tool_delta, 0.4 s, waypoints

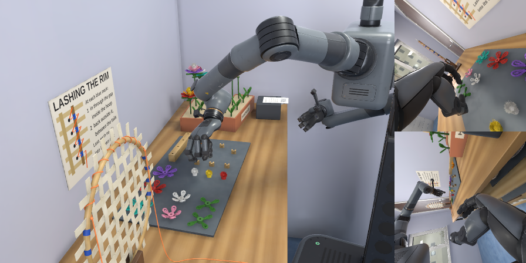R 440 550 1335, -9 -44 -89, -83 53 -18, 50, tips 17 13 124, 27 79 125, 6 80 125, -16 80 121. L -13 533 957, 2 92 -38, 52 32 79, 14, tips 17 -25 108, 26 -68 109, 6 -44 75, -13 -40 66. Base. Camera 1491, -2 41 91, 100 5 0

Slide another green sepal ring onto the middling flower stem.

R500500500500500500501t500499500i500500500m500500500r500500500 L451444581469513456501t500500500i500500500m500500500r500500499 B500500500
